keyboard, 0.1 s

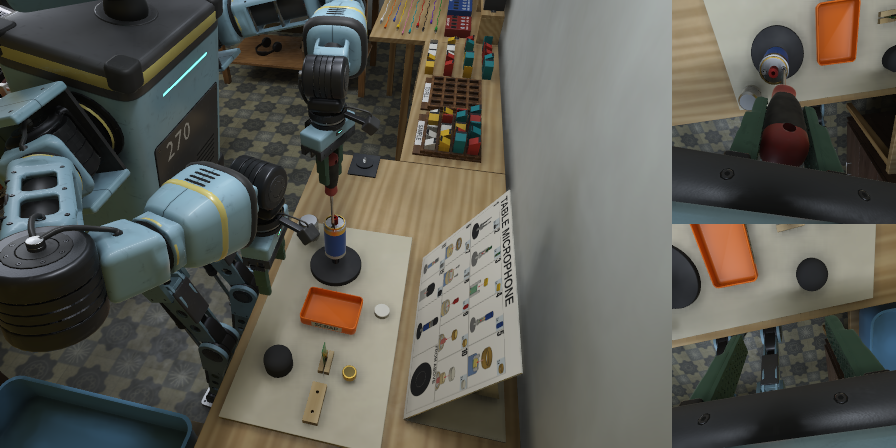R -127 638 514, 0 100 -1, -22 -1 -98, 74. L -20 566 706, 1 100 0, -58 1 -81, 31. Base. Camera 889, -1 71 70, 100 2 0

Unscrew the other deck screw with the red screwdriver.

L> x31
